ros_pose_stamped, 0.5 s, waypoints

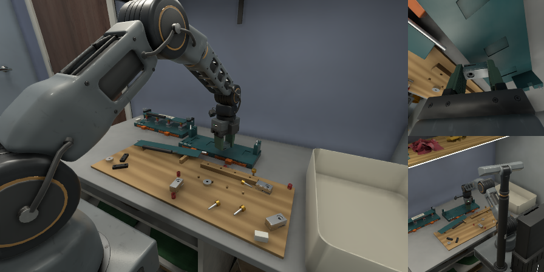R 602 -71 64, 0 0 -100, 91 -42 0, 44. Base. Camera 11 -287 377, 81 42 -41, 46 -89 1
pose: {position: {x: 0.6021, y: -0.0713, z: 0.0644}, orientation: {x: -0.841, y: -0.541, z: 0.001, w: 0.002}}
gripper: {position: 0.0436}
base: {forward: 0.0000, left: 0.0000, turn_left: 0.000}

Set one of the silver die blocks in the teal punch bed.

pose: {position: {x: 0.6528, y: -0.0692, z: 0.0501}, orientation: {x: -0.726, y: -0.688, z: -0.003, w: 0.002}}
gripper: {position: 0.0369}
